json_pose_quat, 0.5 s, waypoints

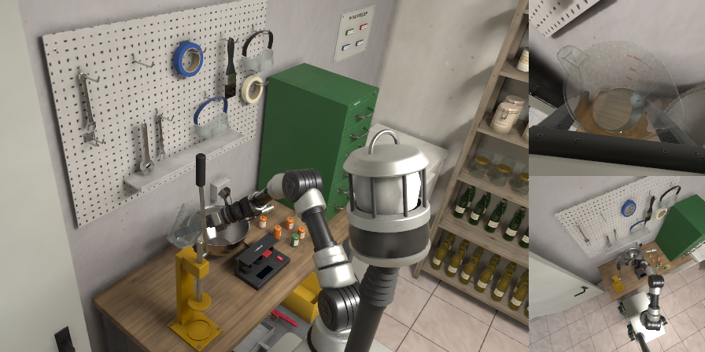R 704 -20 202, 60 64 -47, 35 -74 -57, 114. Camera -279 794 1319, 51 -66 -55, -75 -66 9
{"arm": {"position": [0.704, -0.020, 0.202], "rotation": [0.354, -0.856, -0.052, -0.374], "gripper": 0.114}}

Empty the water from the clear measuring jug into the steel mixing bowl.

{"arm": {"position": [0.727, -0.049, 0.212], "rotation": [0.449, -0.803, 0.072, -0.385], "gripper": 0.110}}
